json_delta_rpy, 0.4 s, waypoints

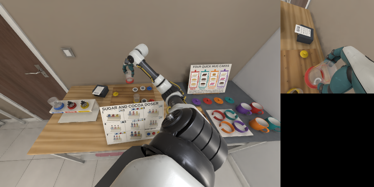R 508 -467 328, 0 0 -100, 100 2 0, 50, tips 15 15 124, 24 80 125, 6 80 125, -10 43 56, -22 42 51. Base. Head -49 47. Camera 44 -66 757, 45 -51 -73, -75 -66 0

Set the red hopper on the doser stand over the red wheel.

{"arm": {"position": {"x": -3.3, "y": -2.6, "z": 0.5}, "rotation": {"roll": 0.2, "pitch": -0.2, "yaw": 0.0}, "grip": 0.37, "thumb": {"thumb_x": 1.0, "thumb_y": 18.0, "thumb_z": -3.0}, "index": {"index_x": -1.0, "index_y": -9.1, "index_z": -1.0}, "middle": {"middle_x": 0.1, "middle_y": -9.9, "middle_z": -1.9}, "ring": {"ring_x": -0.2, "ring_y": 0.3, "ring_z": -0.2}, "little": {"little_x": 0.8, "little_y": -0.8, "little_z": 0.6}}, "base": {"forward": 5.6, "left": 8.0, "turn_left": 0.2}}
